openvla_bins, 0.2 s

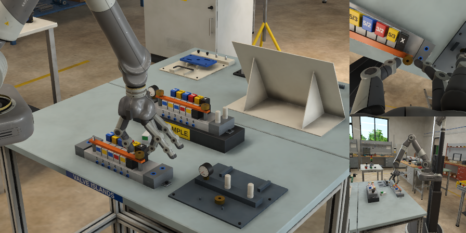R -109 94 1780, 3 91 42, 95 11 -30, 33, tips 0 -29 176, 30 120 161, 0 27 178, -30 118 163. Base. Camera 938, -2 -91 -42

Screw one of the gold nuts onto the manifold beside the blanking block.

128 128 128 125 44 90 56 128 128 128 128 128 128 128 128 128 128 129 127 128 128 128
